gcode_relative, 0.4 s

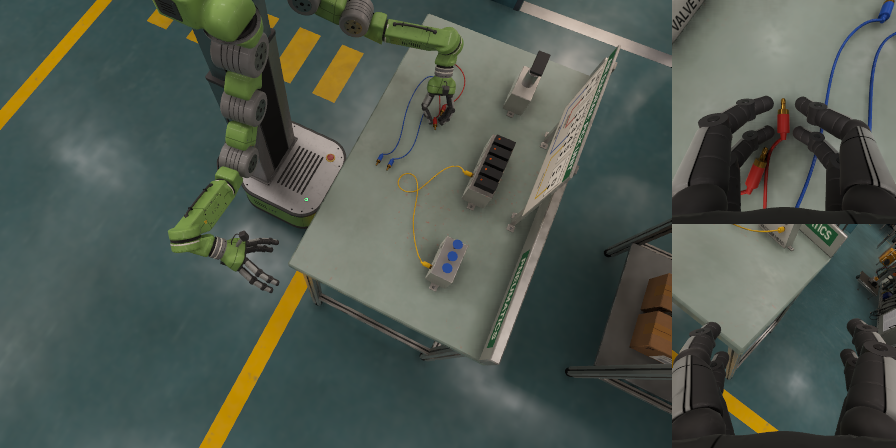R 342 -589 131, 81 24 -53, 50 -75 43, 126, tips 18 -74 147, 18 74 147, -18 74 147, -18 -74 147. L 565 143 26, 25 -58 -78, -92 -39 0, 22, tips 18 19 147, 18 -19 146, -18 -18 146, -18 19 147. Base. Camera 648 -762 1361, -15 28 -95, 89 46 -1

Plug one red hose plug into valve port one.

T2 G91 G1 X-1.4 Y2.6 Z-1.1 A0.0 B0.0 C0.0 S20.4
T2 M100 (middle) 0.0 1.3 -0.5
T2 M100 (ring) 0.0 -1.2 -0.5
